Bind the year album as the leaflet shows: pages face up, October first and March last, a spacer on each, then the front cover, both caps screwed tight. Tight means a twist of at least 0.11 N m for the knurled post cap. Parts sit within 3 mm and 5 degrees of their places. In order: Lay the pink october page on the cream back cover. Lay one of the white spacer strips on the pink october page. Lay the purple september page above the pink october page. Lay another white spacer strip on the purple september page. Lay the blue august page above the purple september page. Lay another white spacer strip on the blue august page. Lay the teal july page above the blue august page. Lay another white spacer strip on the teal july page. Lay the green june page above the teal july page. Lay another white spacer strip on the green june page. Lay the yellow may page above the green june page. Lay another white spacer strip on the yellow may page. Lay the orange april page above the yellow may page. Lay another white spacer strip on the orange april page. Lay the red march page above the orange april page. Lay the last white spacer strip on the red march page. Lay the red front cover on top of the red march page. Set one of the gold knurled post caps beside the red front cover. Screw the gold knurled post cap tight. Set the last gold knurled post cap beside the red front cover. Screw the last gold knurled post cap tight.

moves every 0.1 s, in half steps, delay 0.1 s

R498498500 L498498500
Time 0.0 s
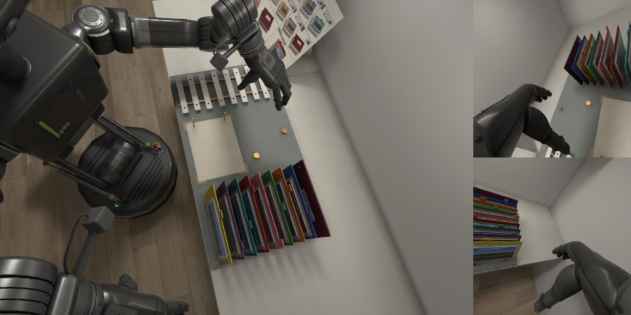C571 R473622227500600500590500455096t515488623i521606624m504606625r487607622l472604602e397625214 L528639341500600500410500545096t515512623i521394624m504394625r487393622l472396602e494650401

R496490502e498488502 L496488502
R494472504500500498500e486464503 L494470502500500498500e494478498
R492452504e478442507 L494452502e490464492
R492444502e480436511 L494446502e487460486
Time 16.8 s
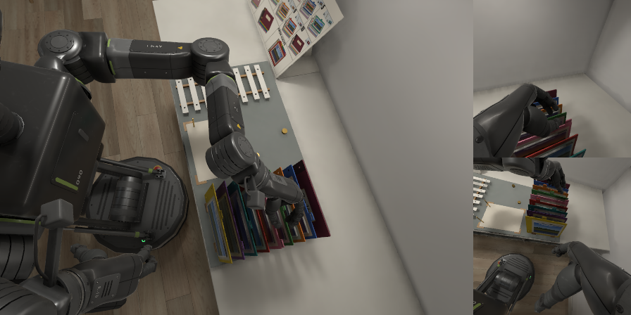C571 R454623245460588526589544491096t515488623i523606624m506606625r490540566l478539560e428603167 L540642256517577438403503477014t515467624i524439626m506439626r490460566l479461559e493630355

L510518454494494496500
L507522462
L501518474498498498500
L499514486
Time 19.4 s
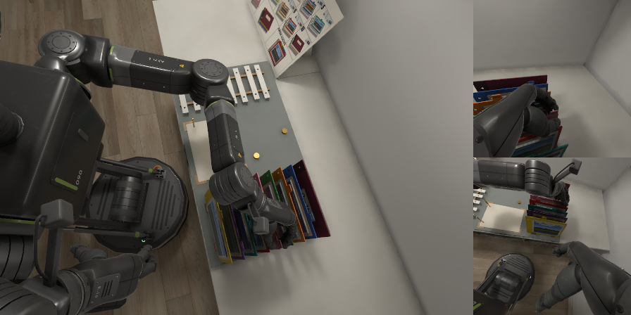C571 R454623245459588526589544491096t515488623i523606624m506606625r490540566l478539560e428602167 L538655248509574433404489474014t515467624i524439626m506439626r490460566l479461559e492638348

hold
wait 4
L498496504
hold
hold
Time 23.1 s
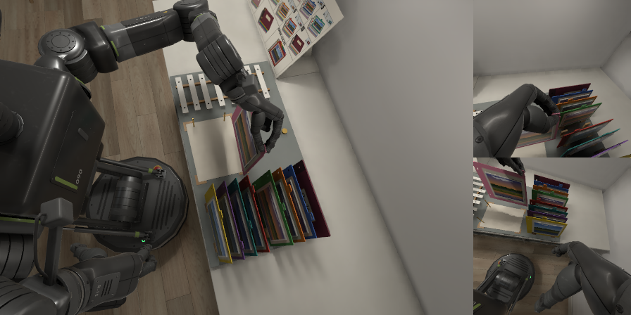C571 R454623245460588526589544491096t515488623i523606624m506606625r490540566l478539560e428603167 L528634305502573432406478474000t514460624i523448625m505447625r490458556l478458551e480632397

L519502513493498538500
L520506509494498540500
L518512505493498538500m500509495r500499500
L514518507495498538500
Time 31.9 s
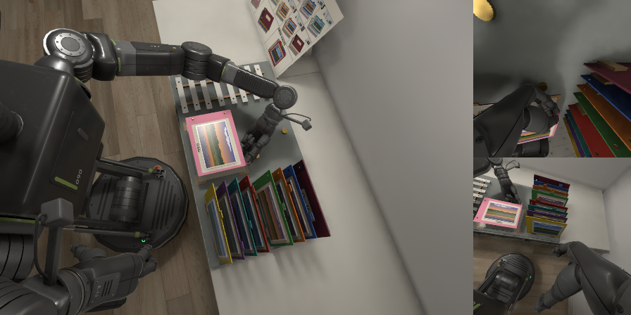C571 R454623245459588526589544491096t515488623i523606624m506606625r490540566l478539560e428602167 L525682310445503417504400494000t515460624i524448625m507447625r490457556l478458551e480659383

L498498502482500497500t504481493i499504499
L498496504482500497500
L498498504484500497500
L498498504486500497500i498506498
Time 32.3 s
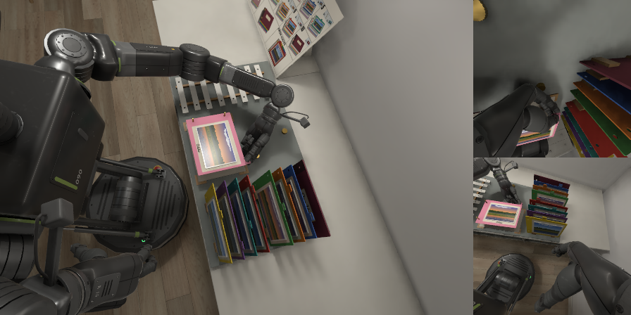C571 R454623245459588526589544491096t515488623i523606624m506606625r490540566l478539560e428602167 L525682311444494417501400506000t516459624i524448626m507447625r490457556l478458551e478662383

L496500502490500496500
L498498502494500498500e498500506
L498496502
hold
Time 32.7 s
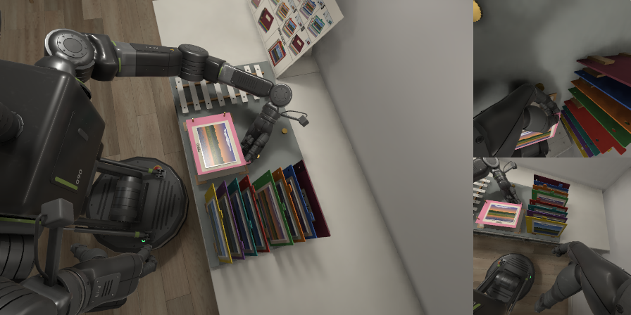C571 R454623245459588526589544491096t515488623i523606624m506606625r490540566l478539560e428603167 L524682311444491417500401511000t516459624i524447626m507448625r490457556l478458551e478663384

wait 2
L498500502t501491497i499503499m499506497
Lt499500500i500501500m500501500
L498500502t500501500i500499500m500499500
Lt500501500i500498500m500499500
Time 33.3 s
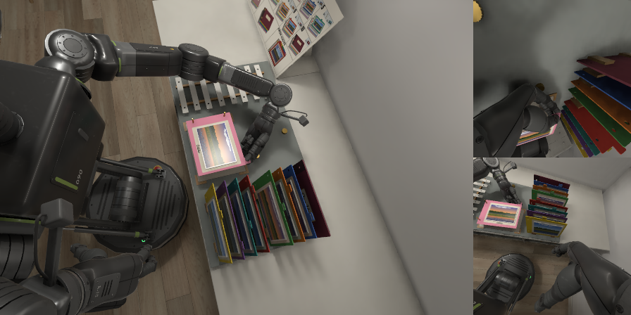C571 R454623245459588526589544491096t515488623i523606624m506606625r490540566l478539560e428603167 L524682311444491417500401511000t515461625i524447626m507446625r490457556l478458551e478663384

L498498500504500498500t501501499i500497500m500498499
L498498500508500498500t500502499i500497500m500498499
L498496500516500497500t500505500i500493500m500494500r500502503l500501503
L498496500524498495500r500503504
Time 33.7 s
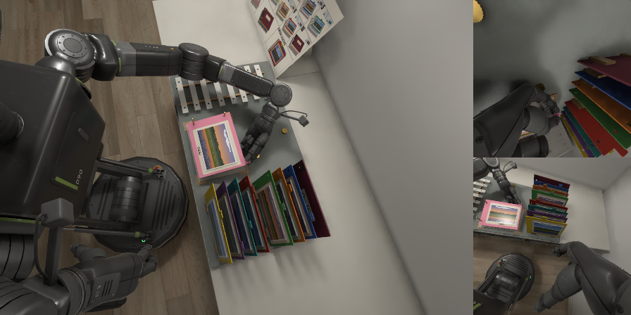C571 R454623245459588526589544491096t515488623i523606624m506606625r490540566l478539560e428603167 L524682311444494417499400507005t516463624i524444626m507443625r490457556l478458551e478661385

L498494498532498493500m499497500r500502506l501502506
L498494496536498493500t499501500i500499500r500500504l501501503
L498494496536498493500r500500503
L498496496536498493500r500500502l500500502
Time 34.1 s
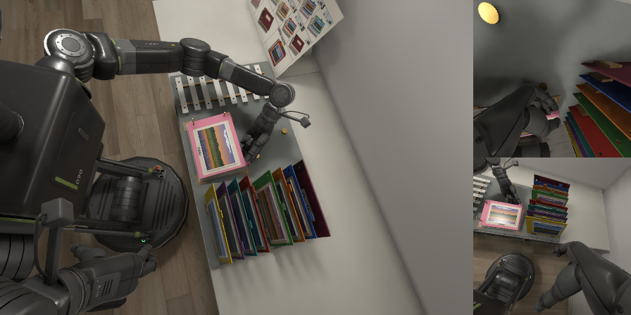C571 R454623245459588526589544491096t515488623i523606624m506606625r490540566l478539560e428603167 L524683310446516418494401485013t515467624i524439626m506439625r490459562l478460556e480656385

L496498496536498491500r500500502
L496500494536498487500r500500502
L494502494535500483500r500500502l501500502
L494504494533500481500
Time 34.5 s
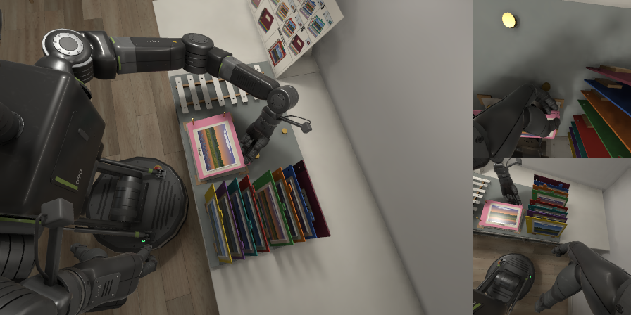C571 R454623245459588526589544491096t515488623i523606624m506606625r490540566l478539560e428603167 L524684310449540424487409461013t515467624i524439626m506439625r490460565l478460558e483651384

L494506496531500481500
L496506496531500481500
L498504496527500481500
L498504496523500483500e510480490
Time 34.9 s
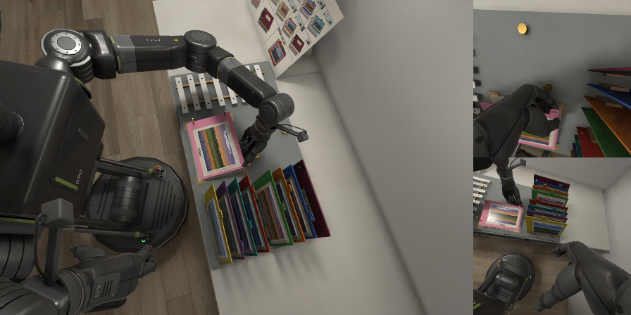C571 R454623245459588526589544491096t515488623i523606624m506606625r490540566l478539560e428603167 L524686309456563435476423442013t515467624i524439626m506439625r490460566l479460559e485648382

L502502500518500487500
L506498502514500491500
L508498502512500494500
L508498502510500494500
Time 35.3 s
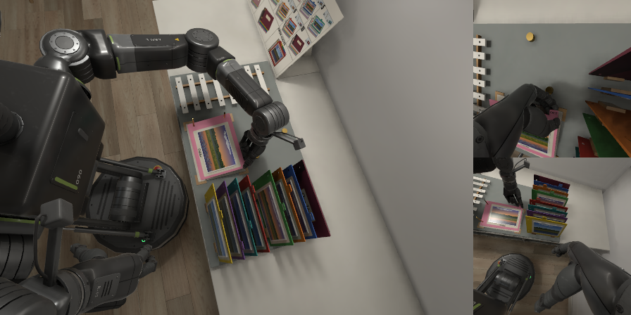C571 R454623245459588526589544491096t515488623i523606624m506606625r490540566l478539560e428603167 L525687309462573444470433433013t515467624i524439626m506439625r490460566l479460559e487645380

L508498506508500494500
L508496508508502494500
L509492520508504492500
L507490534508508490500
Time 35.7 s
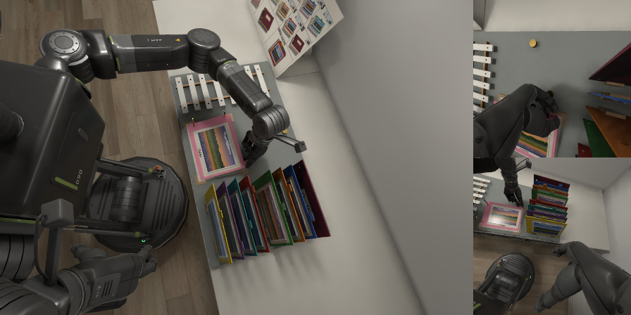C571 R454623245459588526589544491096t515488623i523606624m506606625r490540566l478539560e428603167 L527687310465578449466438429013t515467624i524439626m506439625r490460566l479460559e487643379

L506486560510514488500
L503482578511520486500
L504478596511524484500
L502478604511526482500
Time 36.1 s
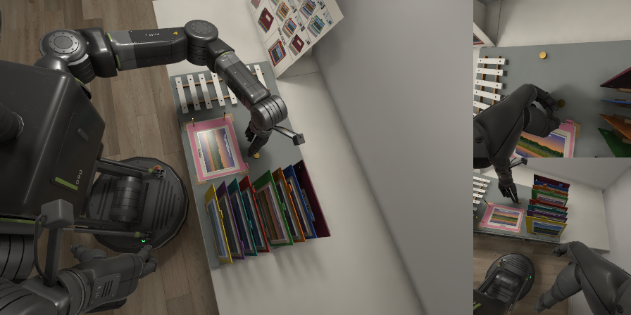C571 R454623245459588526589544491096t515488623i523606624m506606625r490540566l478539560e428603167 L529685323467585458453447429013t515467624i524439626m506439625r490460566l479460559e483640389

L502478608511526482500e457476578
L502476608511528482500e451474578
L502476608511528482500e445480574
L502476608513528479500e441482570
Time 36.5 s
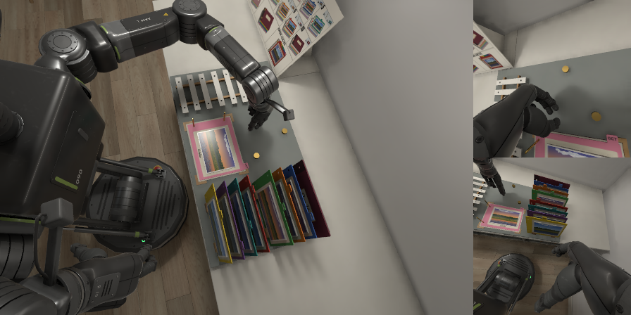C571 R454623245459588526589544491096t515488623i523606624m506606625r490540566l478539560e428603167 L530681345472592471434460437013t515467624i524439626m506439625r490460566l479460559e473636405

L500478606513526479500
L502480606513526479500
L506488602511528482500
L512496600511528482500
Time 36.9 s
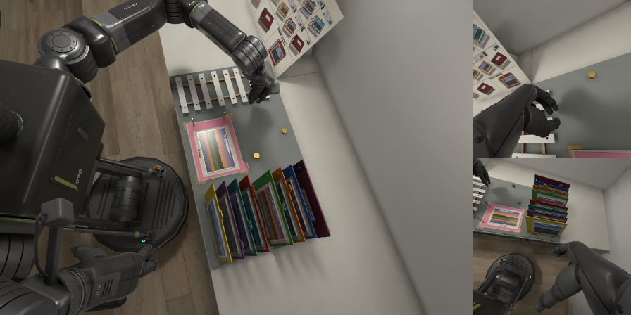C571 R454623245459588526589544491096t515488623i523606624m506606625r490540566l478539560e428603167 L531677367481597484418476448013t515467624i524439626m506439625r490460566l479460559e460633418

L518506597513528479500
L521514589513528479500
L521520579511526482500
L520520565509522484500
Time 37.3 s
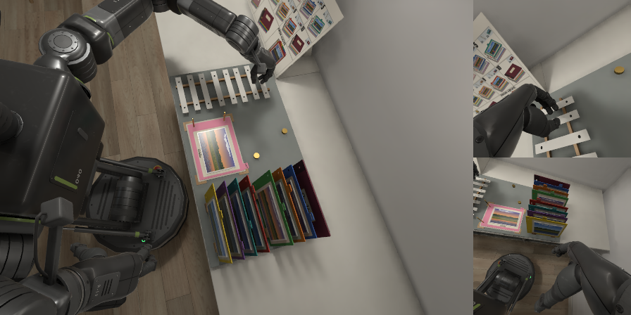C571 R454623245459588526589544491096t515488623i523606624m506606625r490540566l478539560e428603167 L536679387492600495407491465013t515467624i524439626m506439625r490460566l479460559e449633425

L516516547508516488500
L509510530506510492500
L505502514
hold
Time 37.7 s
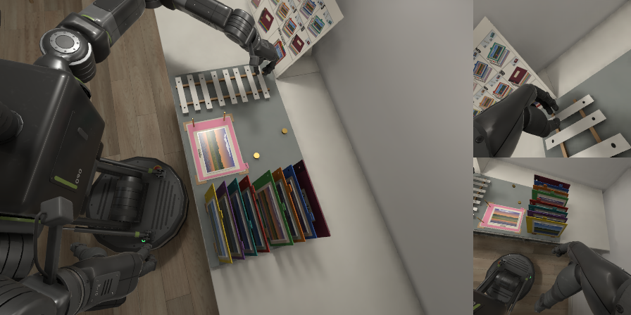C571 R454623245460588526589544491096t515488623i523606624m506606625r490540566l478539560e428603167 L539682396500600500403500474013t515467624i524439626m506439625r490460566l479460559e445633427

L500498500500500498500
L498498498
L498498498
L498500498t500506500i500495499m500495500
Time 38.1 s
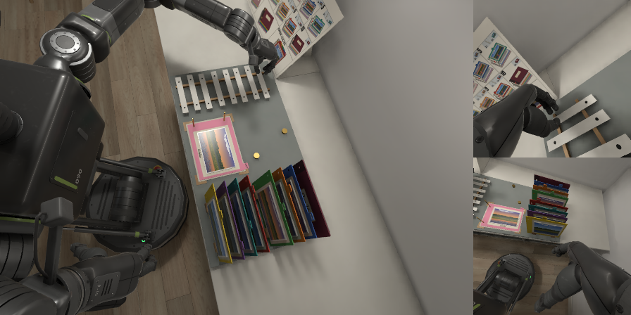C571 R454623245460588526589544491096t515488623i523606624m506606625r490540566l478539560e428602167 L539683397501600500403501474013t515467624i524439626m506439625r490460566l479460559e444633427

L500504498t500507500m500494500
L500508498i500495500
L500514498
L498520500
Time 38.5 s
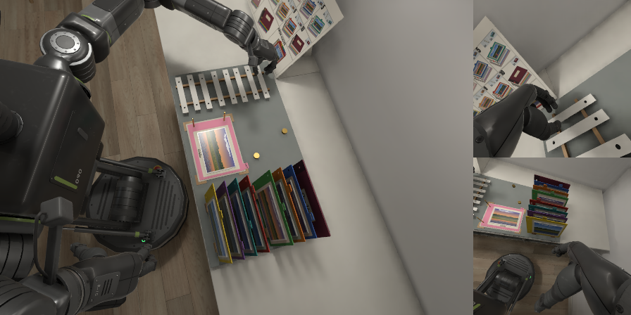C571 R454623245460588526589544491096t515488623i523606624m506606625r490540566l478539560e428602167 L539684397501600500403501474025t515473624i524433625m506433625r490460566l479460559e445634427

L498524500
L498522500
L500518498
L500512498e502496500
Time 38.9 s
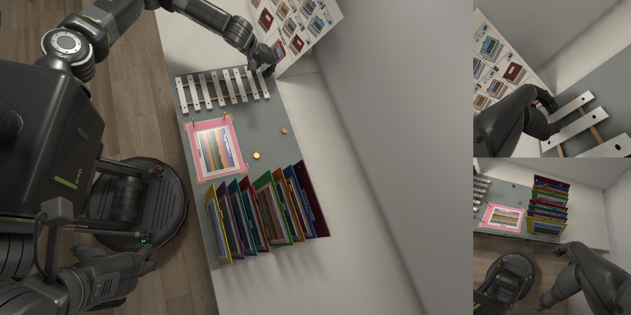C571 R454623245460588526589544491096t515488623i523606624m506606625r490540566l478539560e428602167 L539689397500600500403501474026t515474624i524433625m506433625r490460566l479460559e445635427

L500508498
L498504500
L498500500
hold
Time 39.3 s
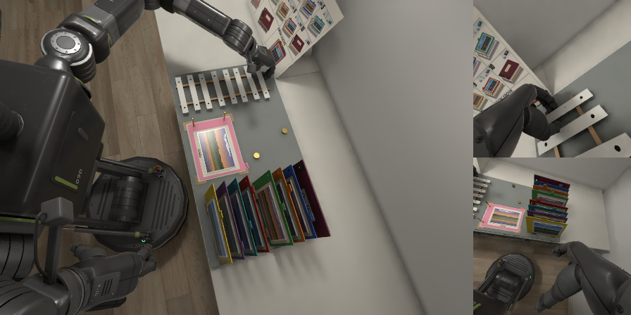C571 R454623245460588526589544491096t515488623i523606624m506606625r490540566l478539560e428603167 L539691396501600500403501474026t515474624i524433625m506433625r490460566l479460559e445635427

hold
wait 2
L500498496
hold
hold
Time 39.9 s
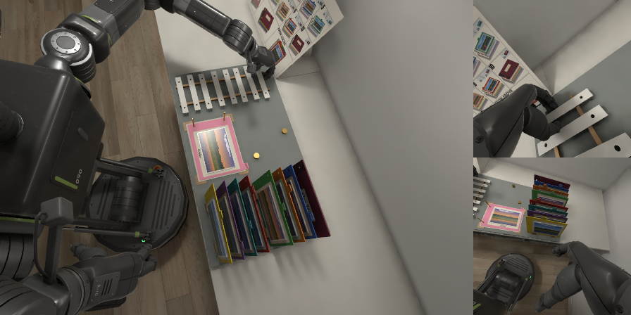C571 R454623245460588526589544491096t515488623i523606624m506606625r490540566l478539560e428603167 L539691396501600500403501474026t515474624i524433625m506433625r490460566l479460559e445635427

hold
Lt500497500i500503500m500502500
Lt500495500i500505500m500504500
Lt500495500i500505500m500504500
Lt500496500i500505500m500504500
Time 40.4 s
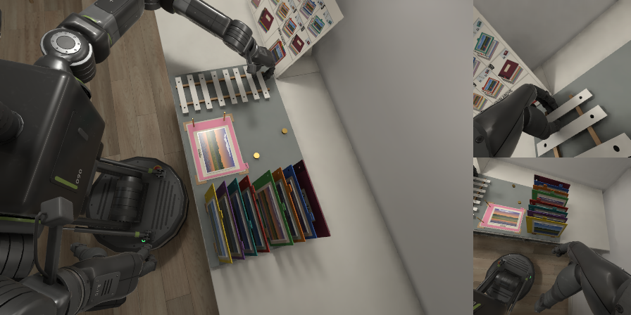C571 R454623245460588526589544491096t515488623i523606624m506606625r490540566l478539560e428603167 L539691396501600500403501474019t515470624i524437626m506436625r490460566l479460559e445635427

Lt500501500i500501500m500504500
Lt500498499i500502499m500501500
Lt501492498i499503499m500501499r500500498l500500499
Lt501490498i499504499m500501499r500500497l500500497
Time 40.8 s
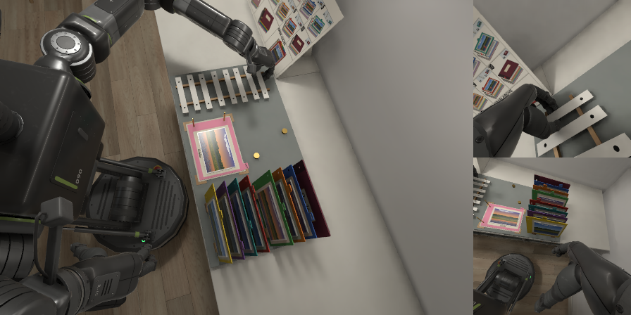C571 R454623245460588526589544491096t515488623i523606624m506606625r490540566l478539560e428603167 L539691396501600500403501474017t515470624i524438625m506437625r490460566l479460559e445635427

Lt501491498m500502499r500500497
Lm500504499r500500497l501500498
Lr500500497l501499498
L500492500l501499498
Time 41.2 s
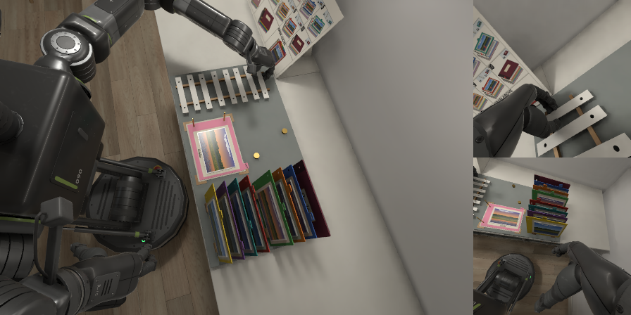C571 R454623245460588526589544491096t515488623i523606624m506606625r490540566l478539560e428603167 L539691396501600500403501474016t515469624i524438626m506437625r490460562l479460556e445635427

L498486498500502500500r500500497l500500498
L494478492500506500500l500500498
L487472484500512500500
L479466477500522500500r500499498l500499498
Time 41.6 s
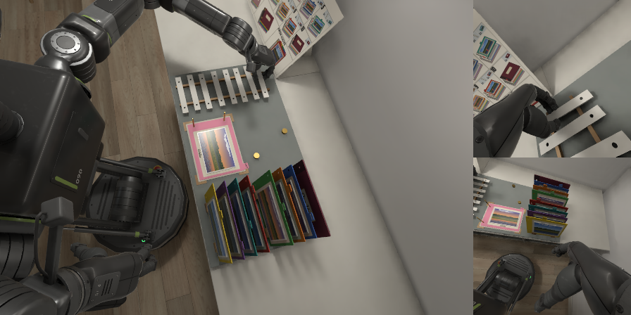C571 R454623245459588526589544491096t515488623i523606624m506606625r490540566l478539560e428603167 L538687395501600500402501478016t515469624i524438626m506437625r490460559l479460553e444634427

L471462469500528500500
L465462461500534500500
L462462457500538500500r500499499
L462462457500540500500
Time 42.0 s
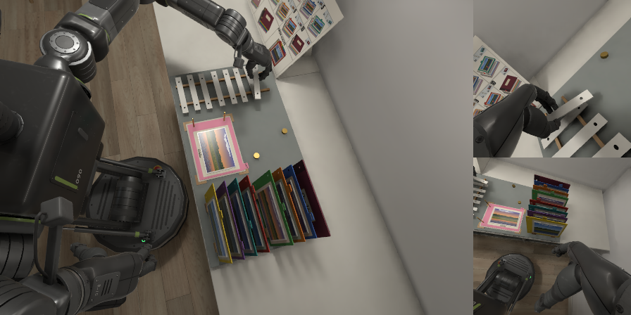C571 R454623245459588526589544491096t515488623i523606624m506606625r490540566l478539560e428603167 L532680388501600500400501501016t515469624i524438626m506437625r490459557l478459552e439631429

L462464455498540500500
L462470457498538502500
L462474457500540502500
L462482457500540500500
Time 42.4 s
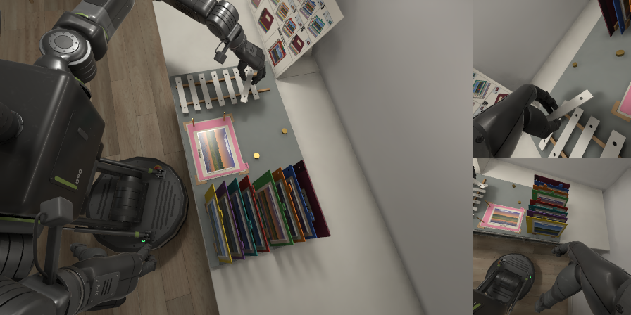C571 R454623245459588526589544491096t515488623i523606624m506606625r490540566l478539560e428603167 L524674379500600500404500529016t515469624i524438626m506437625r490458557l478459552e436630431

L462488457500540500500
L462494457498538500500
L462496455498540500500
L462498457500540502500
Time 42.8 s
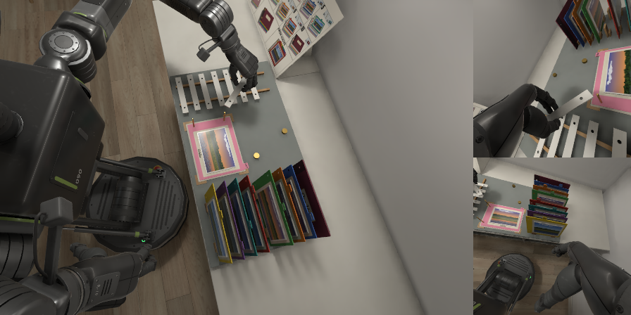C571 R454623245460588526589544491096t515488623i523606624m506606625r490540566l478539560e428603167 L516673370501600500416501554016t515469624i524438626m506437625r490458557l478459552e434629431

L462496457500538502500
L462498457500538500500
L462500457500540500500
L462502457500540500500
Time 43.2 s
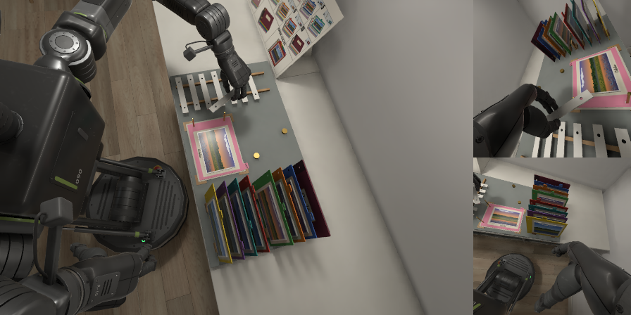C571 R454623245460588526589544491096t515488623i523606624m506606625r490540566l478539560e428603167 L509673362501600500434500576016t515469624i524438626m506437625r490458557l478459552e435630431

L462504457498538502500
L462508457498538502500
L464510459500538500500
L467510463500536500500e516500495
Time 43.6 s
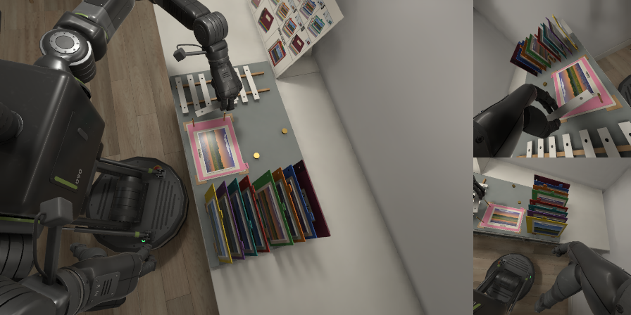C571 R454623245460588526589544491096t515488623i523606624m506606625r490540566l478539560e428603167 L501674353500600500457500590016t515469624i524438626m506437625r490458557l478459552e437631430

L471508467500530500500
L479504475500520500500
L485504485500514500500
L494502492
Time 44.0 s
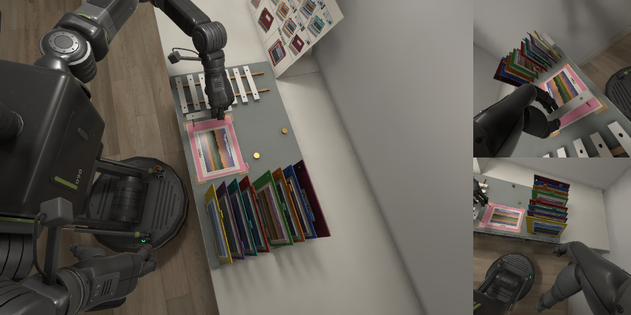C571 R454623245460588526589544491096t515488623i523606624m506606625r490540566l478539560e428603167 L496676348500600500473500596016t515469624i524438626m506437625r490458557l478459552e440631429

hold
hold
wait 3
L500500498498500500500
L500500498496500500500
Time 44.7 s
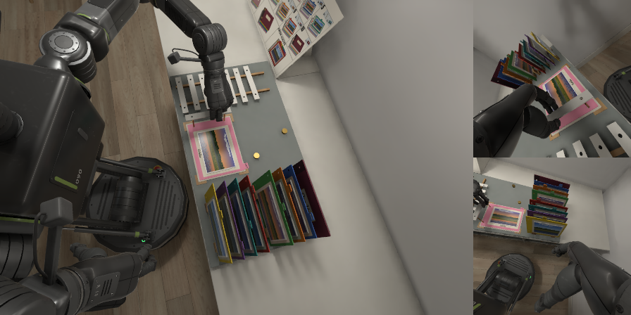C571 R454623245460588526589544491096t515488623i523606624m506606625r490540566l478539560e428603167 L496676348500600499474501597016t515469624i524438626m506437625r490458557l478459552e440631429

L500502500
L500502500498500500500
L500504500498500500500
Lm499504498r500499500
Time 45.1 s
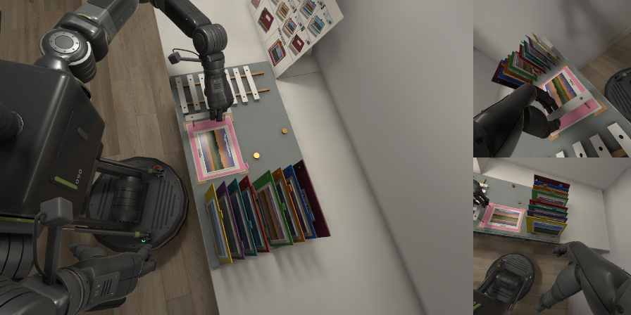C571 R454623245460588526589544491096t515488623i523606624m506606625r490540566l478539560e428603167 L496677348500600497474503596016t515469624i524438626m506437625r490458557l478459552e440631429

hold
hold
hold
L500500500
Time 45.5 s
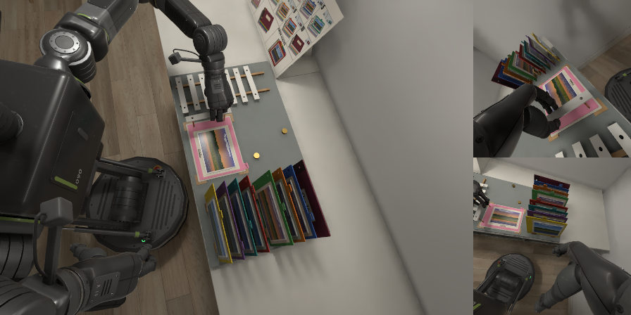C571 R454623245460588526589544491096t515488623i523606624m506606625r490540566l478539560e428603167 L496677348500600497474503596016t515469624i524438626m506438625r490457557l478459552e440631429

L500502500
L498504500500498500500
L498504498
L498504498
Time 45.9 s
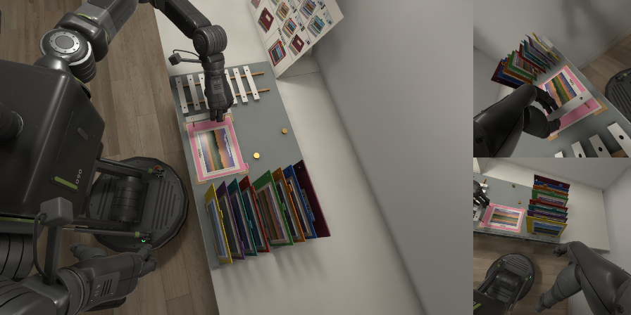C571 R454623245460588526589544491096t515488623i523606624m506606625r490540566l478539560e428603167 L496678348500600497473503596016t515469624i524438626m506438625r490457557l478459552e439632429

L500504500
L500504500
L500504500
hold
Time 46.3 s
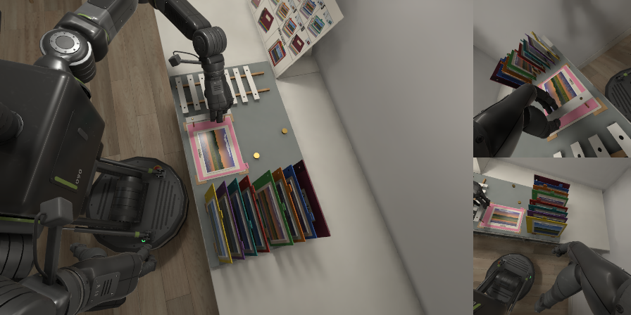C571 R454623245460588526589544491096t515488623i523606624m506606625r490540566l478539560e428603167 L496679348500600497473503596016t515469624i524438626m506438625r490457557l478459552e439632429

Lt500493498
hold
hold
L500502500
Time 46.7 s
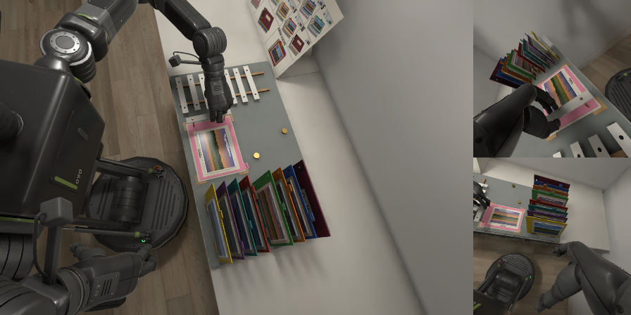C571 R454623245460588526589544491096t515488623i523606624m506606625r490540566l478539560e428603167 L496679348500600497473503596016t514469624i523438626m506438625r490457557l478459552e439632429

L500506500
L500510498
L500514498500502502500
L500520500
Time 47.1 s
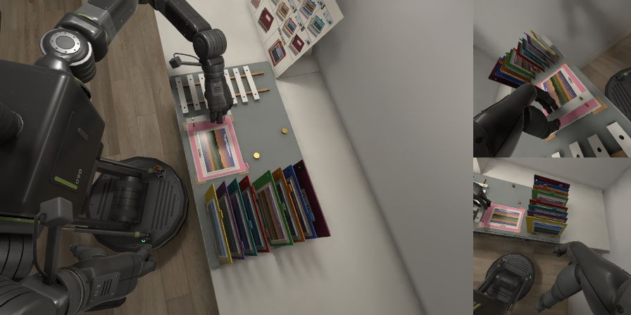C571 R454623245460588526589544491096t515488623i523606624m506606625r490540566l478539560e428603167 L496682348500600497473503596016t514469624i523438626m506438625r490457557l478459552e440632429

L500524500
L500526500
L500526500500502502500
L500522500
